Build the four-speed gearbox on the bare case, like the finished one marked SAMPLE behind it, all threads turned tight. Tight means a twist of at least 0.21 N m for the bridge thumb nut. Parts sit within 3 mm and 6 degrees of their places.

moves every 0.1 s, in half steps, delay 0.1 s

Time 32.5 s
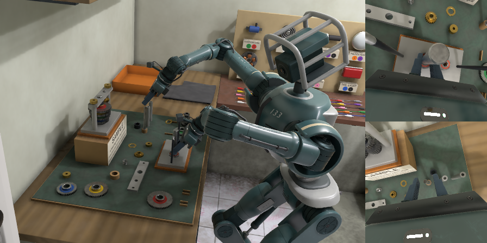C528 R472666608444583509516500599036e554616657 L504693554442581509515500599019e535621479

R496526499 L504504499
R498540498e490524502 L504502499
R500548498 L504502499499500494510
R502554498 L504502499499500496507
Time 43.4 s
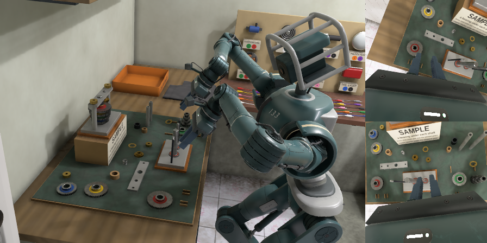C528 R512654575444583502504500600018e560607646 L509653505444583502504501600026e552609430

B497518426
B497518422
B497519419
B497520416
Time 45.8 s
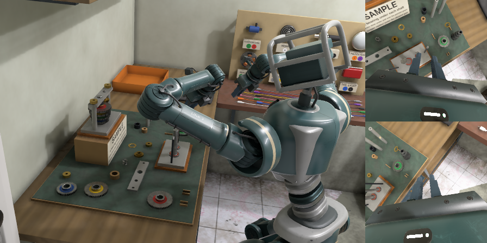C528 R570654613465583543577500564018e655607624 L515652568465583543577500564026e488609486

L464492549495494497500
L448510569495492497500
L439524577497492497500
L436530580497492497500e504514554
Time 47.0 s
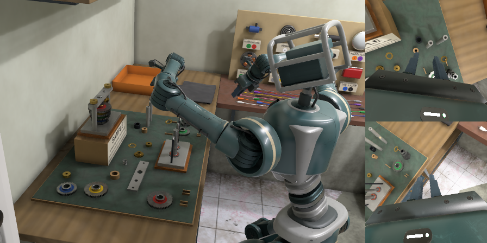C528 R570654613465583543577500563018e655607624 L481664613466590529565500576036e495618520

L459542554498494498500
L476538532
L490530512
L498518500502500500500
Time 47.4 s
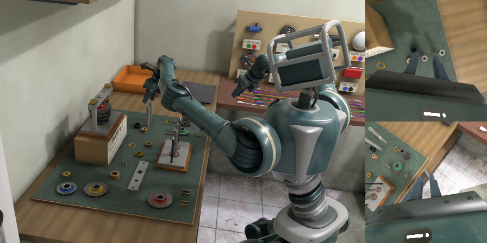C528 R570654613465583543577500563018e655607624 L473672622467591526562500578036e503626533

L500508500
hold
hold
hold
L500506500498500500491
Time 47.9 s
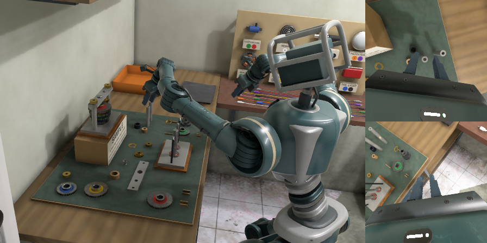C528 R570654613465583543577500564018e655607624 L473673622467591527562499578036e502627533

L500514500
L500526500
L500532500
L500530498
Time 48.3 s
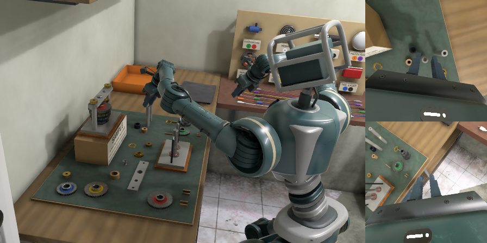C528 R570654613465583543577500564018e655607624 L473677622467591526562500578027e502628534

L500520498
L500510500
hold
hold
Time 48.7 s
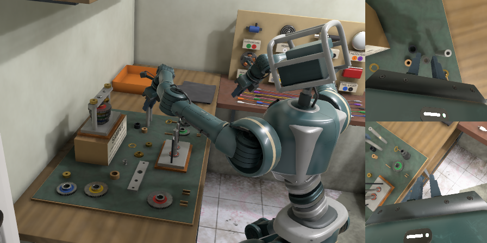C528 R570654613465583543577500564018e655607624 L473681622467591526562500578027e501630533

L500500500500500500473
hold
hold
hold
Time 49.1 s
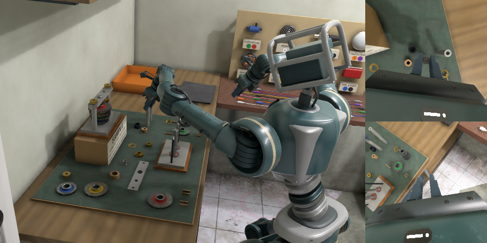C528 R570654613465583543577500564018e655607624 L473681622467591526562500578017e502630533

L500498500
L500486500
L500470498
L499444488500498500500
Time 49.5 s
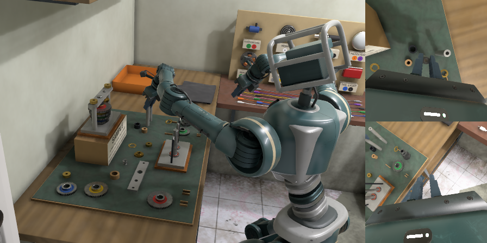C528 R570654613465583543577500564018e655607624 L473679622467591526562500578016e502630533

L498430474500494498500
L495442442497486495500
L492468410494480493500
L488488392494476493500
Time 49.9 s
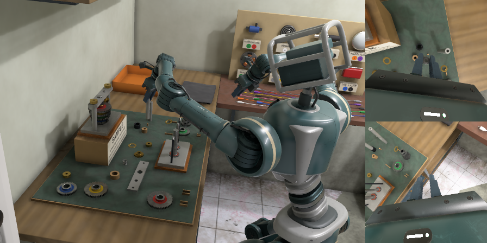C528 R570654613465583543577500564018e655607624 L473667614467592523557500582016e499623529

L488494388494474491500e458478411
L484498389494474491500
L482498389494476491500
L478502390494476491500
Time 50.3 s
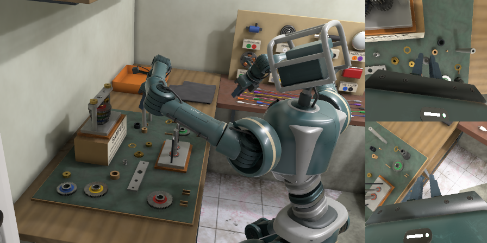C528 R570654613465583543577500564018e655607624 L470666591469594514542500591016e490619511

L478502390495474489500
L476504391495474489500
L474502391496476491500
L472504393494476491500
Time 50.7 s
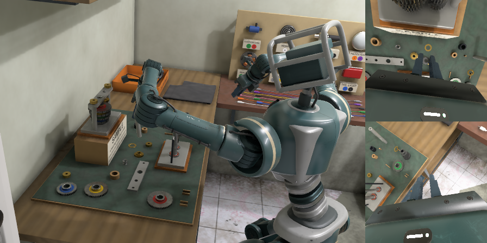C528 R570654613465583543577500564018e655607624 L465666568474596506525501597016e485620492

L472504393496476491500
L470504392498476490500
L466502393498476492500
L457500399503478493500
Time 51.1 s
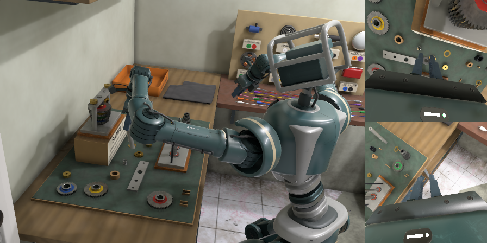C528 R570654613465583543577500564018e655607624 L459667545480598500508501600016e483623475

L447500407507482496500e514516423
L430500415512486499500
L417500430515490505500
L407498449521494510500
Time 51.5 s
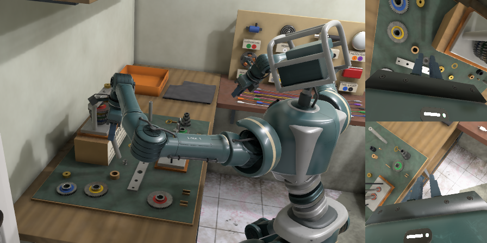C528 R570654613465583543577500564018e655607624 L446667527482598504496495600016e486627459

L400496465524500515500
L397496478526502517500
L395496488529504518500
L393496497531506518500
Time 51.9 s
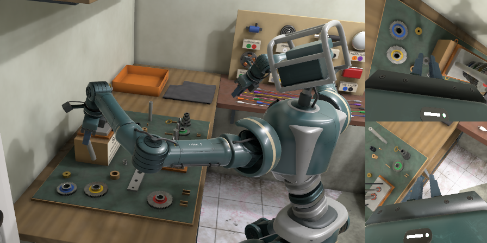C528 R570654613465583543577500564018e655607624 L426666520473594521496477597016e487631452

L397496506531506518500
L414496527530506514500
L434496545527506510500
L461498564524508507500
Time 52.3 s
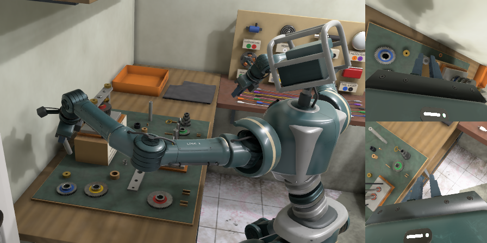C528 R570654613465583543577500564018e655607624 L406666522465584542503457590016e486633455

L480500574522508505500
L495502579517508502500
L501502580515508501500e488498546
L505502579514510499500e490494547
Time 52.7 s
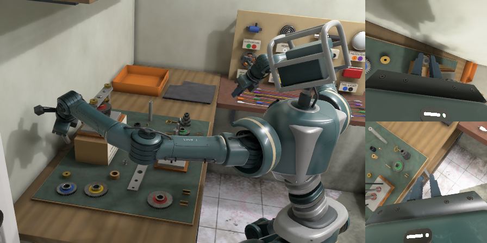C528 R570654613465583543577500564018e655607624 L402666537465576555510445583016e483634464

L504500573512508499500e493502544
L504502556510506500500e492508537
L502502538506504501500e495504526
L500500518504502499500
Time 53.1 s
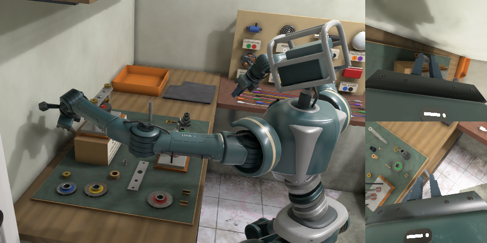C528 R570654613465583543577500564018e655607624 L403666550468572562513439578016e482634473

hold
hold
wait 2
L502508500
L502520502
